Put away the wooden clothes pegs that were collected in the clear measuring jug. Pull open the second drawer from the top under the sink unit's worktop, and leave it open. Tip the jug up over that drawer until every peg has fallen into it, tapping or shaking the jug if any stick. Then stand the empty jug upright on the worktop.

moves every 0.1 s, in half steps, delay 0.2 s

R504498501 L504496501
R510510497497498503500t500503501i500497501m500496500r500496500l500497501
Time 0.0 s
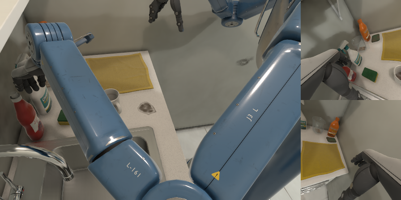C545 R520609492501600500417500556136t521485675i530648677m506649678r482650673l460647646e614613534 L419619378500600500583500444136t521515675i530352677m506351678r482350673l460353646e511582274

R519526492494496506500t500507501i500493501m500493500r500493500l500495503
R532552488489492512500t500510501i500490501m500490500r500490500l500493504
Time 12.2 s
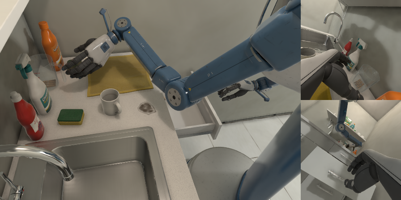C545 R619722484421560485441420489030t521541677i530592678m506592678r482593673l461595656e736619473 L412636453412547504505501600132t522510677i530357678m506356678r482356673l461362650e533631394

hold
hold
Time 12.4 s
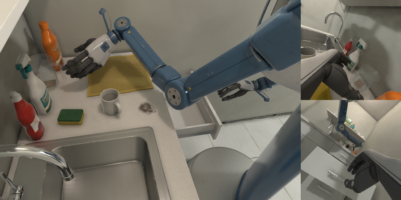C545 R619722484421560485441420489030t521541677i530592678m506592678r482593673l461595656e736619473 L412636453412547504505500600132t522510677i530357678m506356678r482356673l461362650e533631395

hold
R499500496 L501496496
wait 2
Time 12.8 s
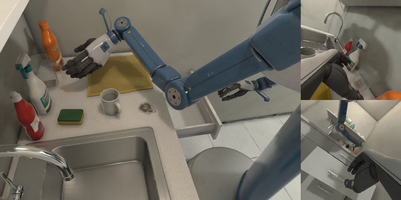C545 R619722484421560485441420489030t521541677i530592678m506592678r482593673l461595656e736619473 L412636453412547504505500600132t522510677i530357678m506356678r482356673l461362650e533631395

L501498496
hold
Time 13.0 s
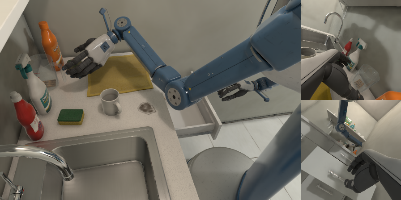C545 R619722484421560485441420489030t521541677i530592678m506592678r482593673l461595656e735619472 L412636453412547504505500600132t522510677i530357678m506356678r482356673l461362650e533631395

hold
L486504496
L467510493
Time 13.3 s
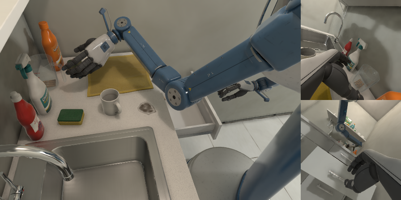C545 R619722484421560485441420489030t521541677i530592678m506592678r482593673l461595656e735619472 L412636453412547504505500600132t522510677i530357678m506356678r482356673l461362650e533631394

L447516491
L436520488
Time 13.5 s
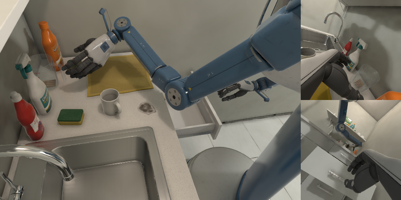C545 R619722484421560485441420489030t521541677i530592678m506592678r482593673l461595656e735619472 L411636453412547504505500600132t522510677i530357678m506356678r482356673l461362650e533631395

L427522487502500499500
L425522487
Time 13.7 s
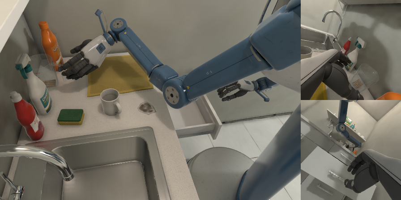C545 R619722484421560485441420489030t521541677i530592678m506592678r482593673l461595656e735619472 L406638453412547504505501600132t522510677i530357678m506356678r482356673l461362650e530629395

L425522487
L427520487500500500500
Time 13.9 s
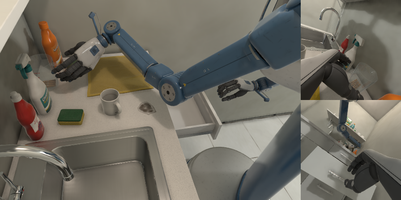C545 R619722484421560485441420489030t521541677i530592678m506592678r482593673l461595656e735619472 L398640452412547504505500600132t522510677i530357678m506356678r482356673l461362650e526626397

L436518488
L447514489
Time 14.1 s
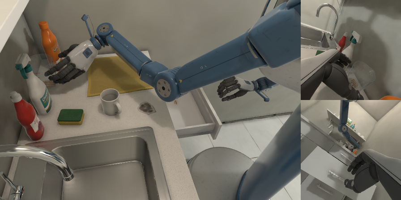C545 R619722484421560485441420489030t521541677i530592678m506592678r482593673l461595656e735619472 L390643451412547504505500600132t522510677i530357678m506356678r482356673l461362650e521622398

L460510491
L472506492
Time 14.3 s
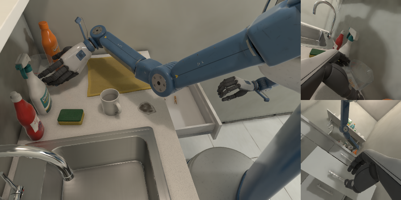C545 R619722484421560485441420489030t521541677i530592678m506592678r482593673l461595656e735619472 L383645450411546504504500600132t522510677i530357678m506356678r482356673l461362650e517617400

L488502495
L497500497
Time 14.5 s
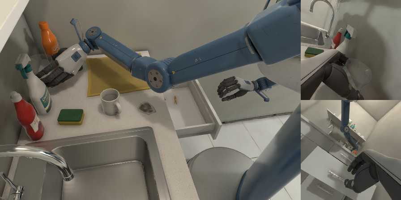C545 R619722484421560485441420489030t521541677i530592678m506592678r482593673l461595656e735619472 L378647449411546504505500600132t522510677i530357678m506356678r482356673l461362650e514614401

hold
hold
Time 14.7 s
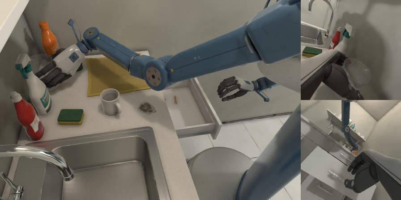C545 R619722484421560485441420489030t521541677i530592678m506592678r482593673l461595656e735619472 L377647449412547504505500600132t522510677i530357678m506357678r482356673l461362650e513613402

Lt500498500i500502500m500502500r500502500l499504502
Lt500495500i500506500m500505500r500505500l500507503
L501498496t500495500m500505500r500505500
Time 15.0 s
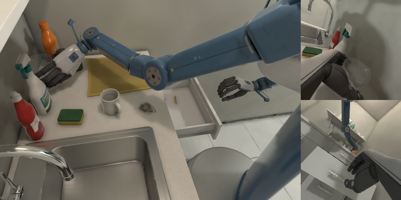C545 R619722484421560485441420489030t521541677i530592678m506592678r482593673l461595656e735619472 L376647449412547504505500600132t522510677i530357678m506357678r482356673l461362651e513613402

Lt500495500i500505500m500505500r500505500l500504501
Lt500495500i500505500m500505500r500505500l500503501
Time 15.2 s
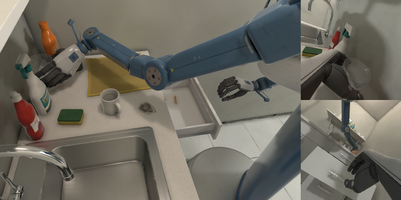C545 R619722484421560485441420489030t521541677i530592678m506592678r482593673l461595656e735619472 L376647449412547504505500600124t522506677i530362678m506360678r482360673l461368653e513613402

Lt500495500i500505500m500505500r500505500l500505502
L501498498t500496500i500499500m500505500r500505500l500507501
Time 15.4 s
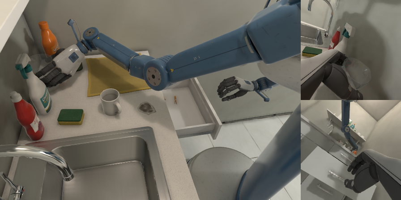C545 R619722484421560485441420489030t521541677i530592678m506592678r482593673l461595656e735619472 L376647449412547504505500600118t522503677i530364678m506363678r482363672l461370654e513613402

Lt500496500m500505500r500505500l500507501
Lt499501500m500505500r500505500
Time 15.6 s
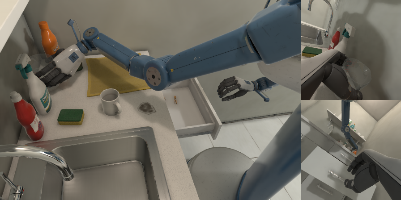C545 R619722484421560485441420489030t521541677i530592678m506592678r482593673l461595656e735619472 L376647449412547504505500600112t522500677i530367678m506366678r482366672l461373655e513613402

Lt500497500i500503500m500501500l500493499
Lt500487501i500508501m500503500l500491498
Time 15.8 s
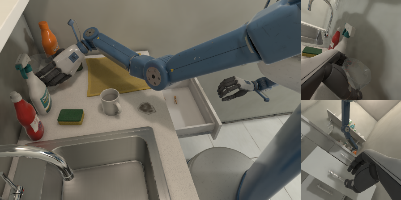C545 R619722484421560485441420489030t521541677i530592678m506592678r482593673l461595656e735619472 L376647449412547504505500600111t522499677i530365678m506368678r482369672l461378655e513613402

Lt501477501i500512501m500504500
L501496498t501476501i500511501m500506500
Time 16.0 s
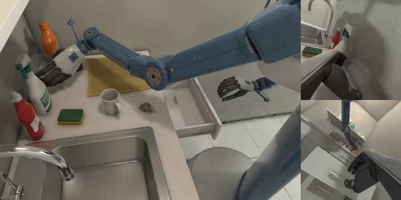C545 R619722484421560485441420489030t521541677i530592678m506592678r482593673l461595656e735619472 L376647449412547504505500600110t522499677i530367678m506369678r482371672l461373655e513613402

L503484497t501477500i500513501m500508500r500501500l499497499
L508468498r500504500
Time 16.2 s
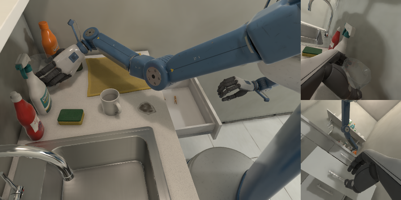C545 R619722484421560485441420489030t521541677i530592678m506592678r482593673l461595656e735619472 L376647449412547504505500600107t522496677i530367678m506368678r482371672l462374655e513613402

L521454500l499497499
L539452505e514518490
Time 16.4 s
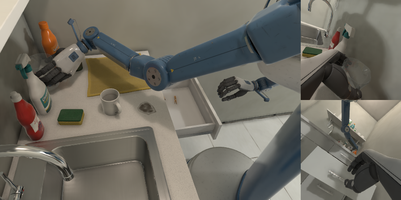C545 R619722484421560485441420489030t521541677i530592678m506592678r482593673l461595656e735619472 L377646449412547504505500600107t522496677i530367678m506368678r482371672l462374655e513613402

R501498498 L566454511500502500500
L591460516500504500500
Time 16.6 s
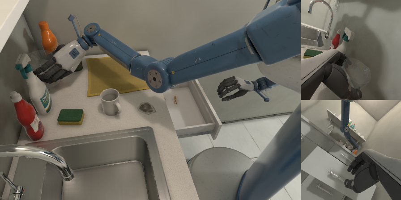C545 R619722484421560485441420489030t521541677i530592678m506592678r482593673l461595656e735619472 L379641450412547504505500600107t522496677i530368678m506368678r482372672l461373655e514615401

L606466520501510502500
L609470523499516502500
